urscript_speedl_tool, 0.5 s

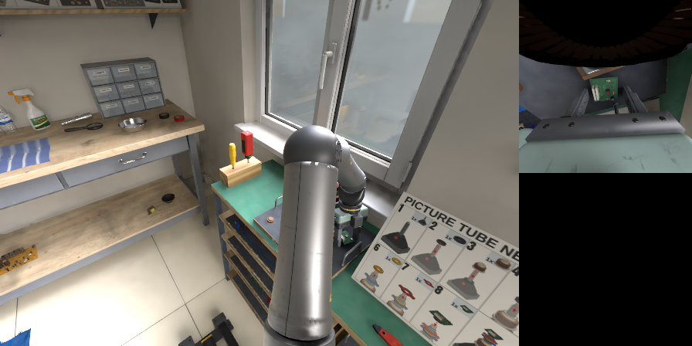R 298 648 534, 7 98 -19, 93 0 36, 64. Camera 681, 0 57 82, 100 0 0

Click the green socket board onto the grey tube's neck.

speedl(in_tool([0.000, 0.000, 0.000, 0.00, 0.00, 0.00]), a=5)
rq_move(186)
